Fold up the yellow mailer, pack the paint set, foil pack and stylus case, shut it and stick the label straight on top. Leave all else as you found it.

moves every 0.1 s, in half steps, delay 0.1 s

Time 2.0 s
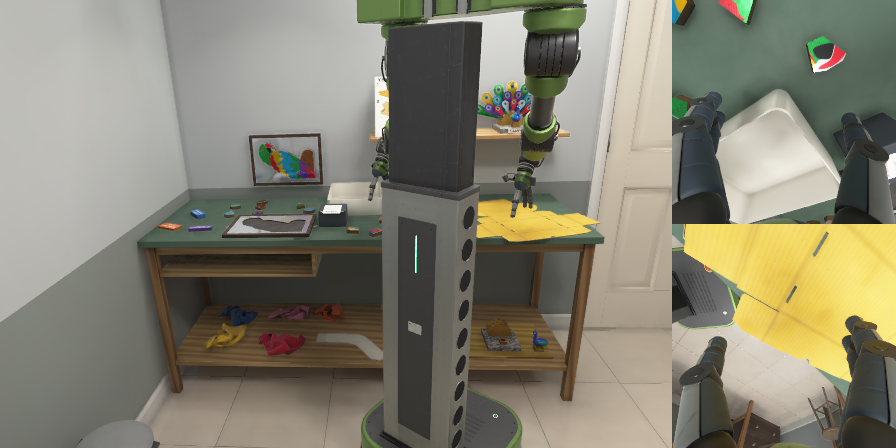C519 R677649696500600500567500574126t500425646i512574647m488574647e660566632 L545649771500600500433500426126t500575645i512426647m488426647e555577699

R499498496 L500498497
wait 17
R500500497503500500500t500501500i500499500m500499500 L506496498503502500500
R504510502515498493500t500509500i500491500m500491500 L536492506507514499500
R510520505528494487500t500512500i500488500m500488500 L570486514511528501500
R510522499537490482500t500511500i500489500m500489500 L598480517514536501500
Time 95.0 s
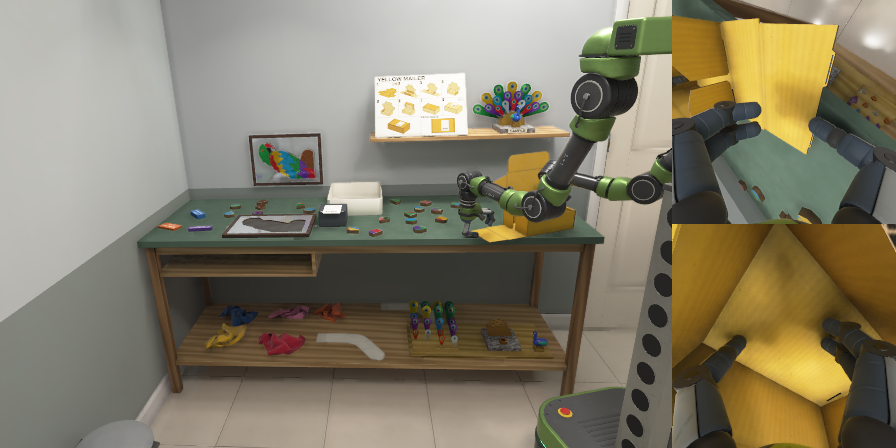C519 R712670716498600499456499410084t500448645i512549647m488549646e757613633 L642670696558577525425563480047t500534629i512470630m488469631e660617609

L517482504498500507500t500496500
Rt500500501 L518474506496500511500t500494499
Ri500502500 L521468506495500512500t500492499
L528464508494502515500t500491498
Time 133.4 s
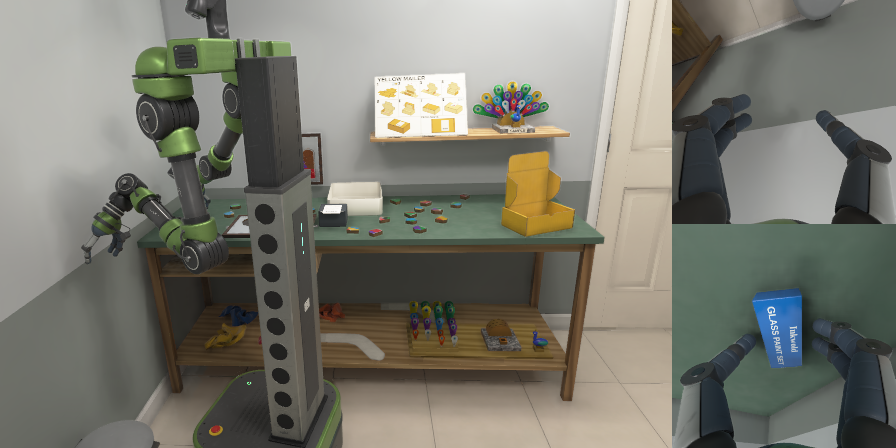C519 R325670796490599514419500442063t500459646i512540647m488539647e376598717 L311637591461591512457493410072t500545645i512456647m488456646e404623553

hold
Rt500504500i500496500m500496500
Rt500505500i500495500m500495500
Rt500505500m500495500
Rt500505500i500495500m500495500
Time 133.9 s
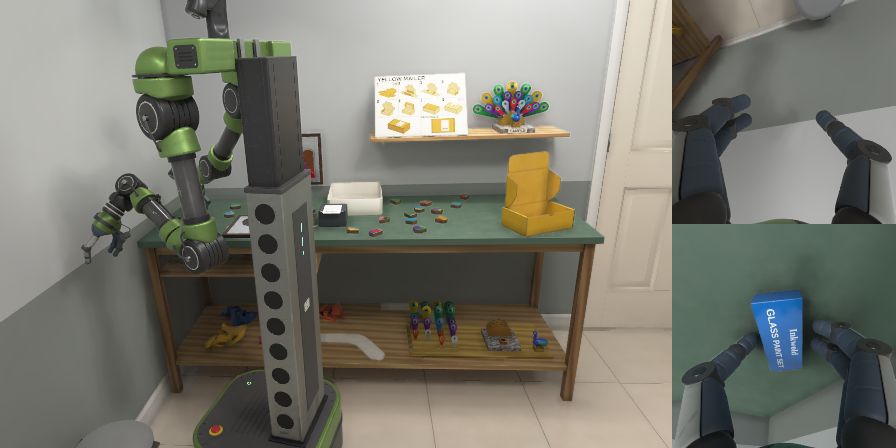C519 R325670796490598514419500442059t500462646i512539647m488537647e376598717 L311637591461591512457493410072t500545645i512456647m488456646e404623553

Rt500505500i500495500m500494500
Rt500505500i500495500m500494500
Rt500505500i500495500m500494500
Rt500506500i500495500m500494500
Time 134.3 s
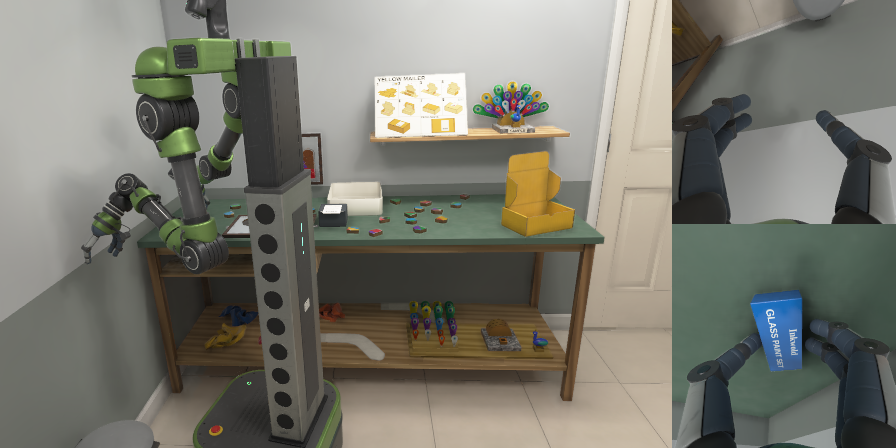C519 R325670796490598514419499442048t500468646i512536647m488531647e376598717 L311637591461591512457493410072t500545645i512456647m488456646e404623553

Rt500506500i500495500m500494500
Rt500501500i500495500m500498500
Ri500495500m500499499
Ri500495500
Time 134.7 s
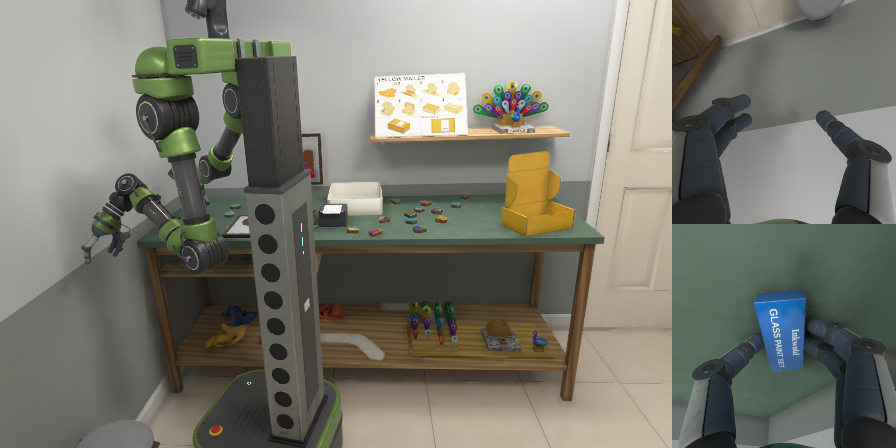C519 R325670796490598514419499442042t500471646i512532647m488527647e376598717 L311637591461591512457493410072t500545645i512456647m488456646e404623553

Ri500495500
Ri500495500
Ri500495500
Ri500494500
hold
Ri500494500
Ri500494500
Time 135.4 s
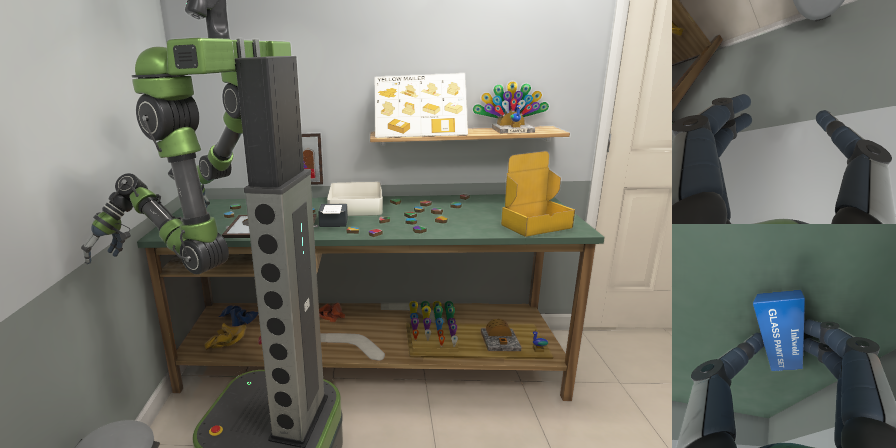C519 R325670796490598514419499442040t500471646i512528647m488527647e376598717 L311637591461591512457493410072t500545645i512456647m488456646e404623553

Rt500502499i500499499
Rt500506498i500497499m500496499
Rt500509498i500494499m500494499
Rt500510497i500492498m500492498
Rt500509498
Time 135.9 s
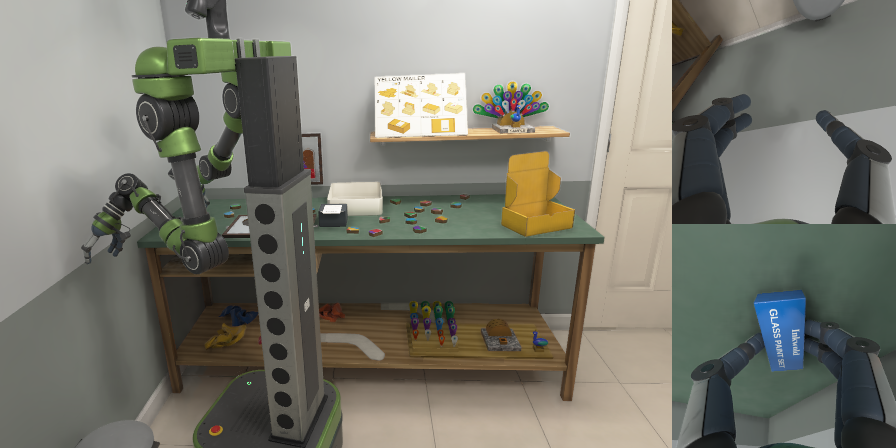C519 R325670796490599514419499442037t500473645i512527647m488527647e376598717 L311637591461591512457493410072t500545645i512456647m488456646e404623553

Rt500508498
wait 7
R502498499
R502494499
R507486496500498500500
R534470482502496499500t500506499i500493499
R566456463500496497500t500505499i500494499m500494499
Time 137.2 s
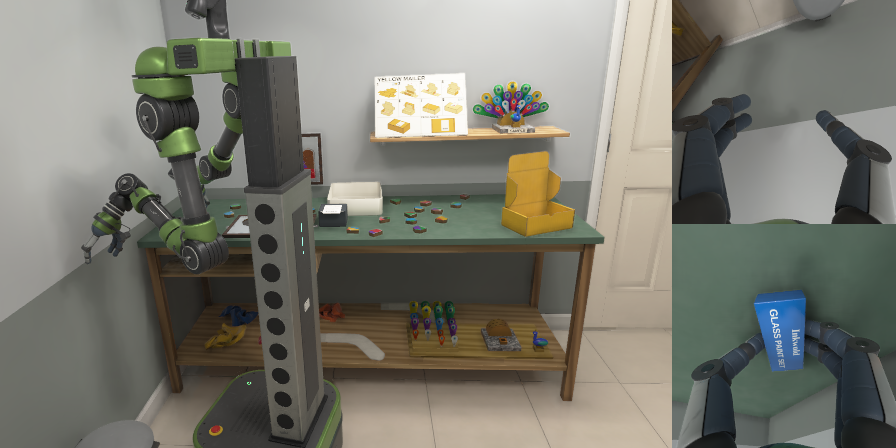C519 R326670796490599514419500442037t500473645i512527646m488527647e376598717 L311637591461591512457493410072t500545645i512456647m488456646e404623553

R592450445500496497500
R606448439499496498500t500506499
R609452437499496498500t500508498m500493498
R610456438499496498500i500493499
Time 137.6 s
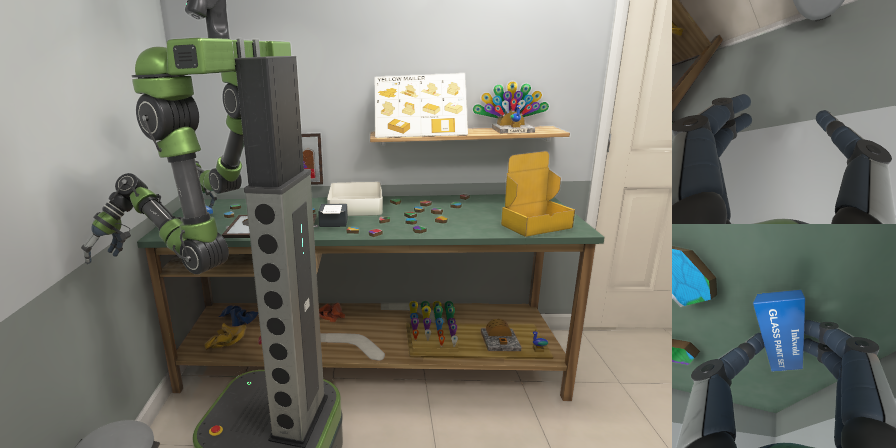C519 R339663788491599514420501440037t500472645i512527646m488527647e388611706 L311637591461591512457493410072t500545645i512456647m488456646e404623553

R610460438
R612460437
R612462437500498500500i500493498
R612464437500496500500
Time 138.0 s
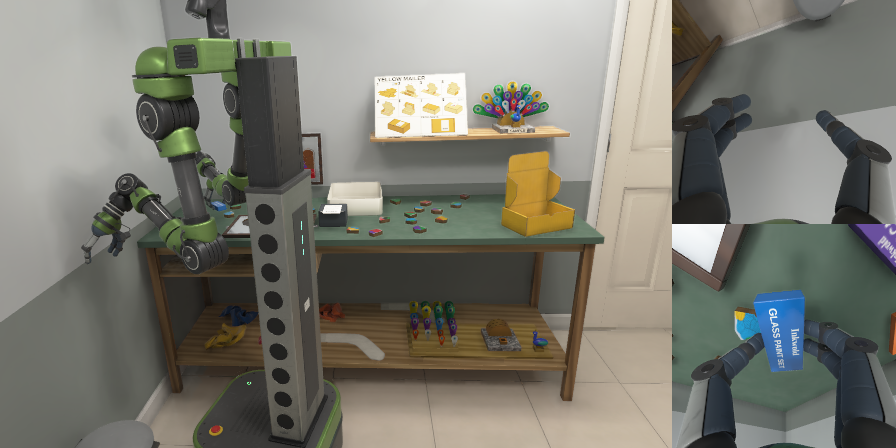C519 R358655778491599513421501438037t500472645i512526647m488526646e402619694 L311637591461591512457493410072t500545645i512456647m488456646e404623553

R612466437
R612466437
R610468438500498500500
R607470438500496500500
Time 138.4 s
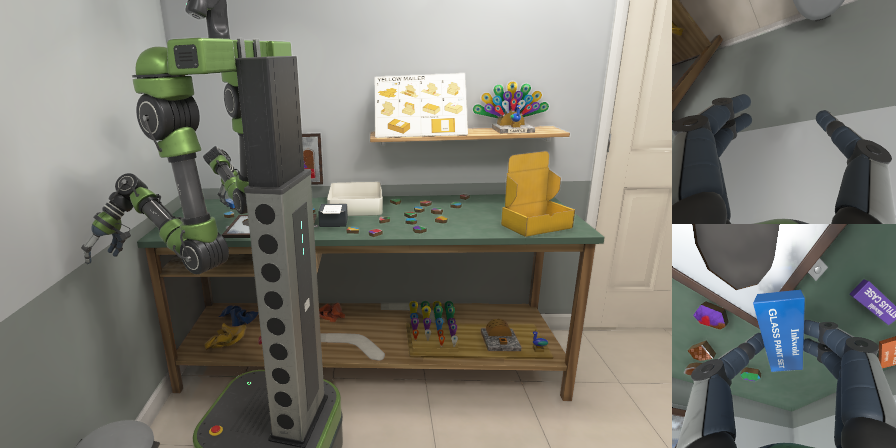C519 R378649767490599513422500437037t500472645i512526646m488526646e414624681 L311637591461591512457493410072t500545645i512456647m488456646e404623553

R604474440
R601476443500496500500
R594482447500496500500
R585488452500496500500
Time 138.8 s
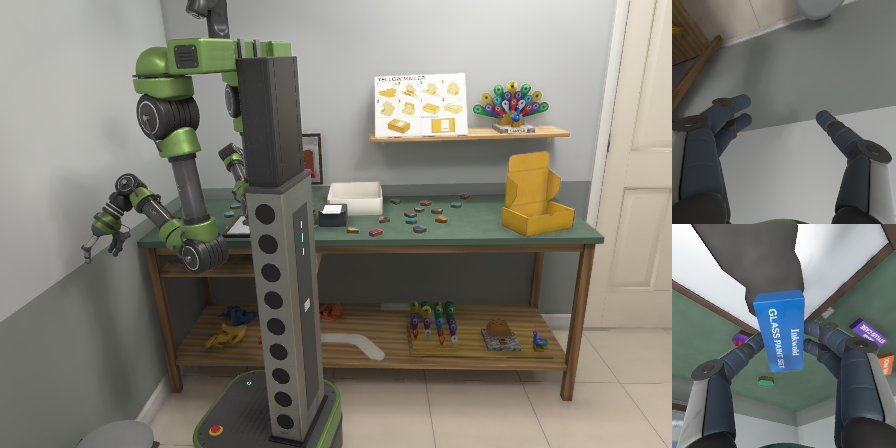C519 R396645757489599513424500435037t500472645i512526646m488526646e422625667 L311637591461591512457493410072t500545645i512456647m488456646e404623553

R558494466500496500500
hold
R510498494
hold
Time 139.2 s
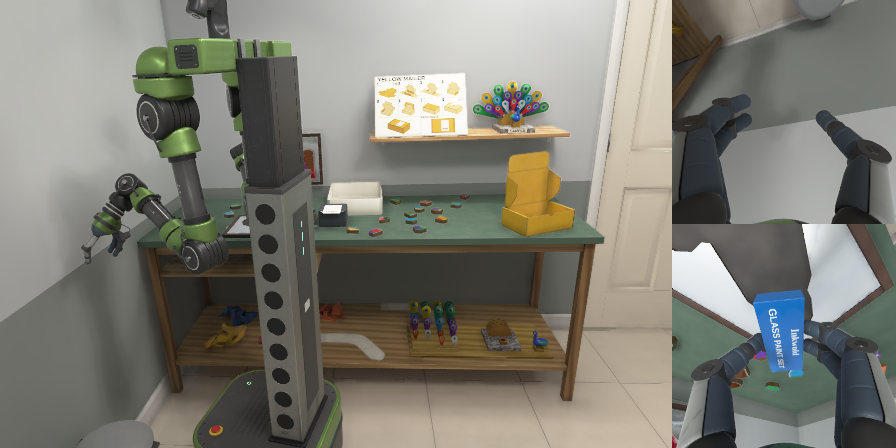C519 R407643751489599513425500433037t500472645i512526646m488526646e426624658 L311637591461591512457493410072t500545645i512456647m488456646e404623553

hold
hold
B499499499
B494497495
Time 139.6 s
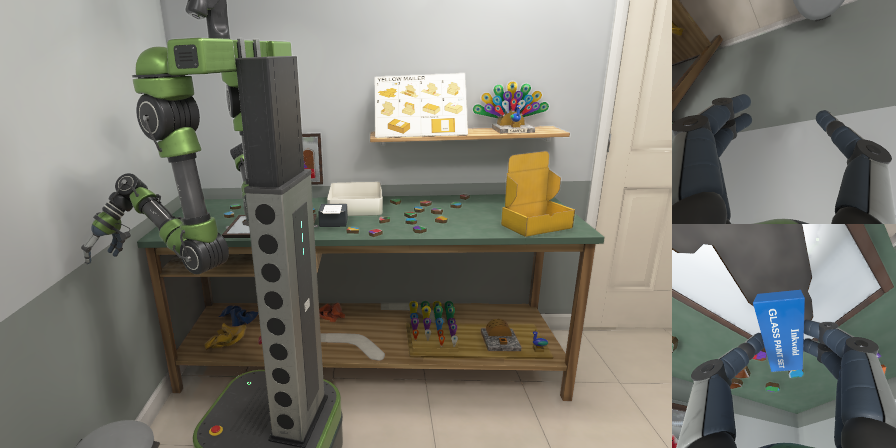C519 R407643751489599513425500433037t500472645i512526646m488526646e426624658 L311637591461591512457493410072t500545645i512456647m488456646e404623553

B488494488
B481490481
B474487475
B467484469
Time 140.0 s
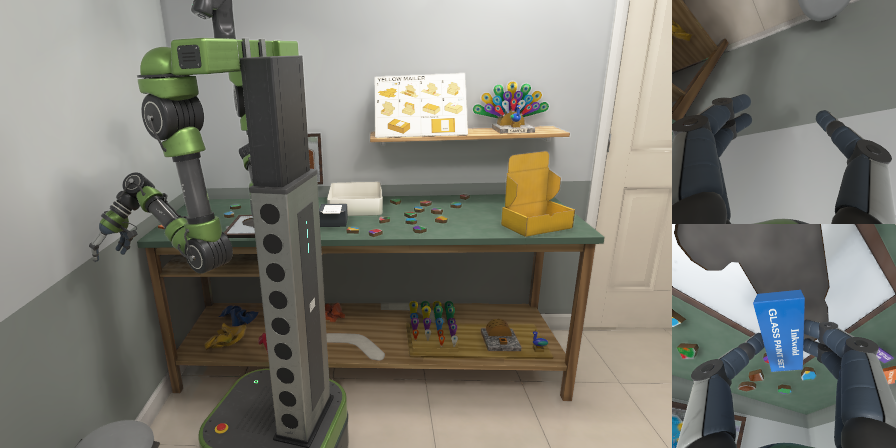C519 R420643752490599513423500437037t500472645i512526646m488526646e432624658 L317638597461591514453493412072t500545645i512456647m488456646e408623555

R504500502 B462482463
B457479457
B452477453
B447475449
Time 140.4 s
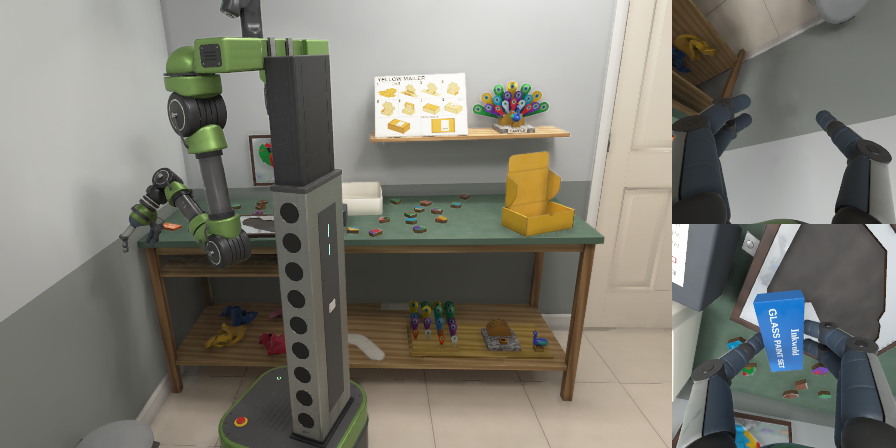C519 R456643755491599514416500446037t500472645i512526646m488526646e456624660 L336637613463591518443493418072t500545645i512456647m488456646e419623560

B443474445
B440472442
B438471440
B437471438
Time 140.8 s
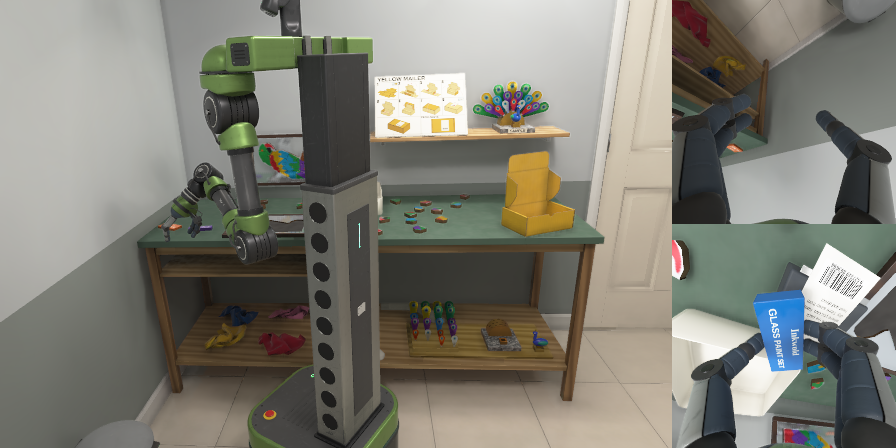C519 R516644750494599516407500464037t500472645i512526646m488526646e500624656 L370637633467591525428493431072t500545645i512456647m488456646e444623565

R500498497 B436471437
B436471438
B436471439
B438472440
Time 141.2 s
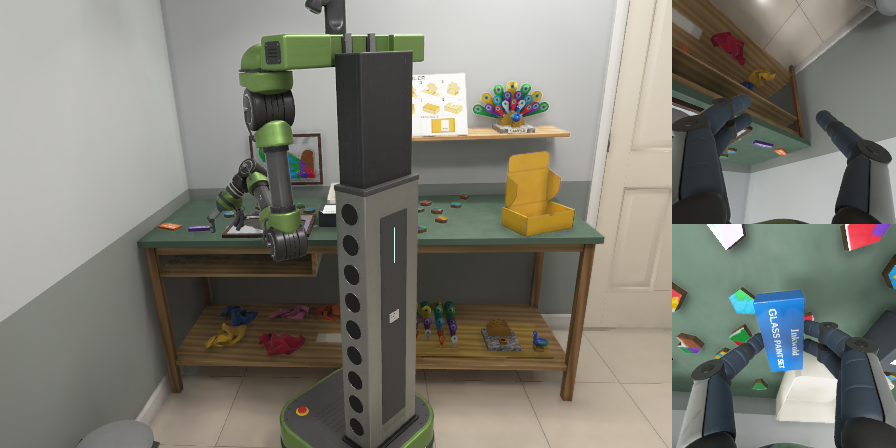C519 R572644733497599516402500482037t500472645i512526646m488526646e538624644 L406637647472591531416493446072t500545645i512456647m488456646e465623566

B440472441
B443473444
B447475448
B451477453
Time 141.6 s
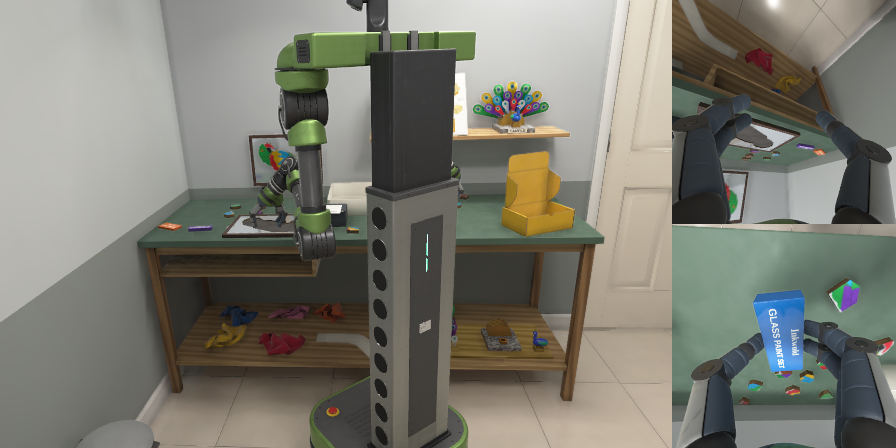C519 R614644712499599517400500497037t500472645i512526646m488526646e563624632 L437637652477591534409493459072t500545645i512456647m488456646e481623564

B456479457
B462481462
B467484467
B473487474
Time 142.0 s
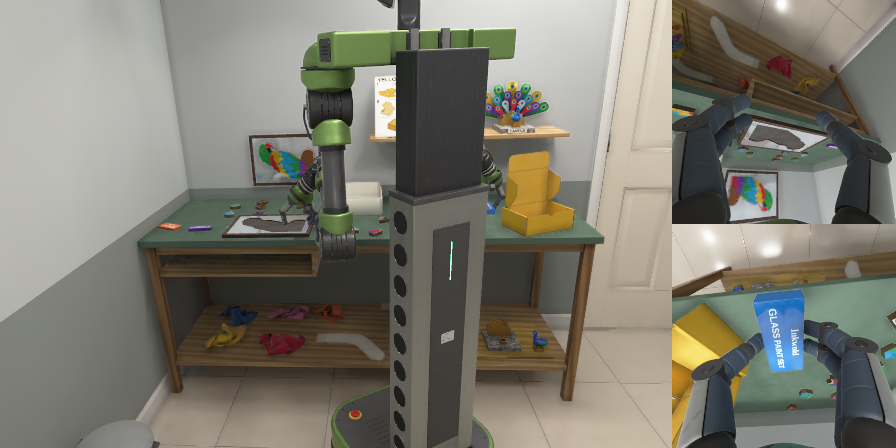C519 R648643688502599517401500511037t500472645i512526646m488526646e590624613 L465637653482591537404493472072t500545645i512456647m488456646e498623559

B480490480
B487493487
B493496493
hold
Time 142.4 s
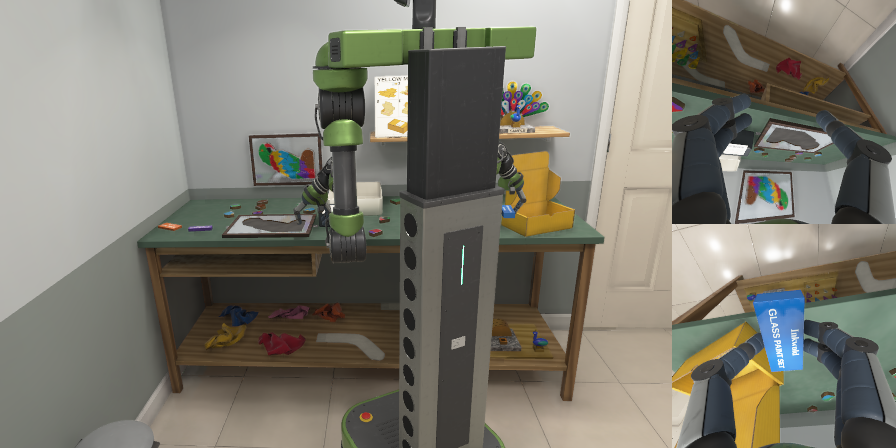C519 R658643679502599517401500515037t500472645i512526646m488526646e597624607 L473637652484591538403493476072t500545645i512456647m488456646e502623557

hold
hold
hold
hold
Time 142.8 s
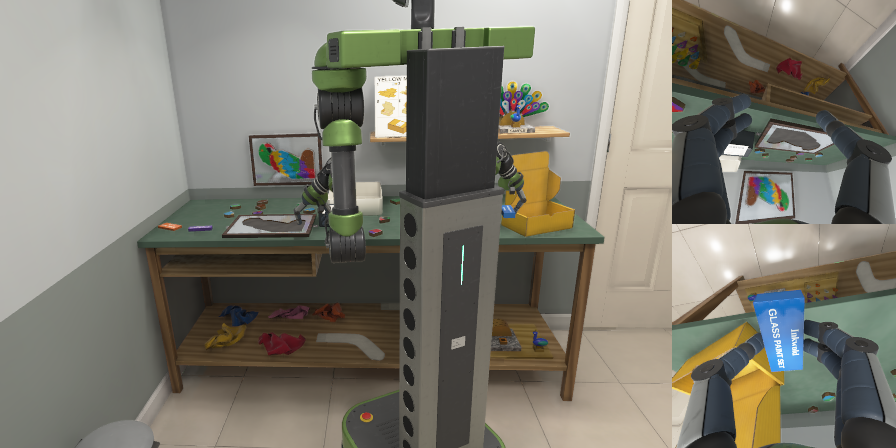C519 R658643680503599517401500516037t500472645i512526646m488526646e597624607 L473637653484591538403493476072t500545645i512456647m488456646e503623557

R507498499500498500500
R539492512500490500500
R577486526499482498500
R606484539499478498500
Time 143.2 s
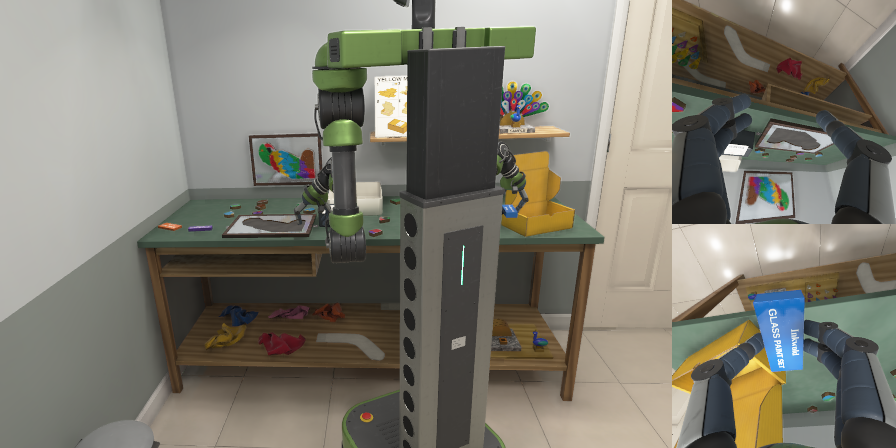C519 R661643681502599517401500512037t500472645i512526646m488526646e598624608 L473637653484591538403493476072t500545645i512456647m488456646e503623557

R618486547499478498500
R621488553500480500500
R619488557500480500500
R614488561500480500500
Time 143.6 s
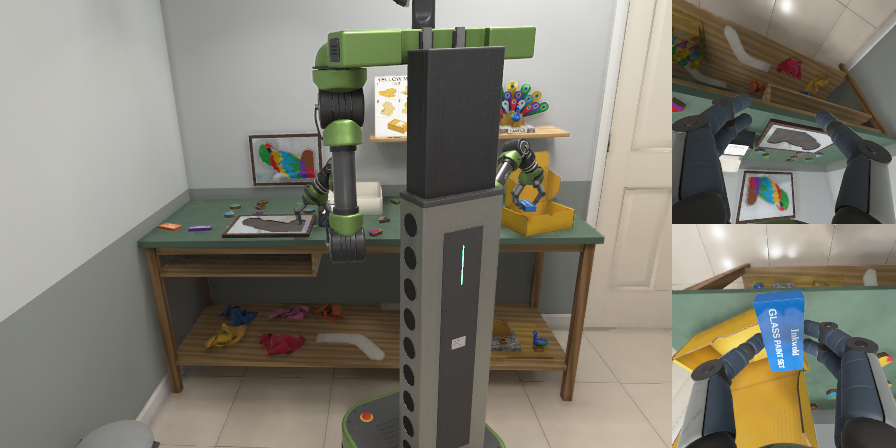C519 R682641690500599516400500499037t500472645i512526646m488526646e609624623 L473637653484591538403493476072t500545645i512456647m488456646e503623557

R610490564502480499500
R604494570502480499500
R596500576502480499500
R580508579502478499500
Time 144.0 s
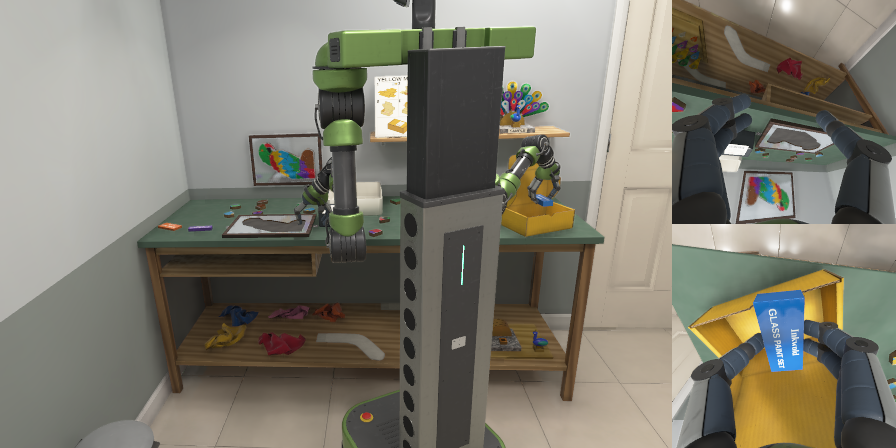C519 R701640701497599515401499487037t500472645i512526646m488526646e625621636 L473637653484591538403493476072t500545645i512456647m488456646e503623557

R562520576503476497500
R537532563504476499500
R518538545504478499500
R505530525503486500500
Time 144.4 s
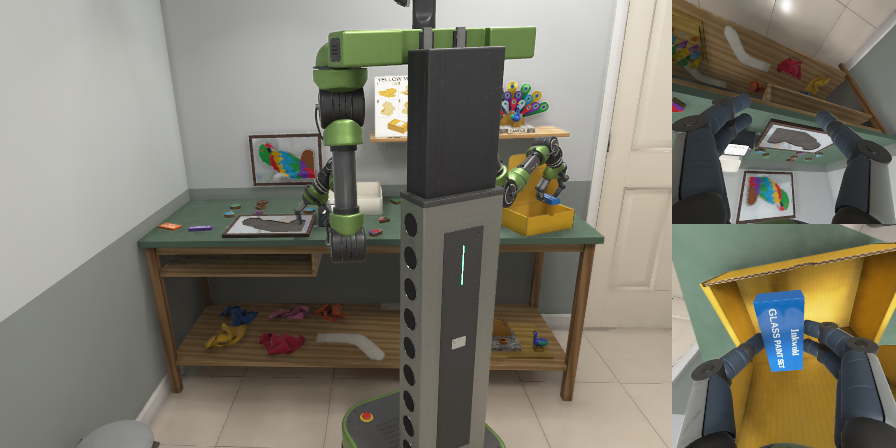C519 R711644714495599516404500473037t500472645i512526646m488526646e635615645 L473637653484591538403493476072t500545645i512456647m488456646e503623557

hold
hold
hold
hold
hold
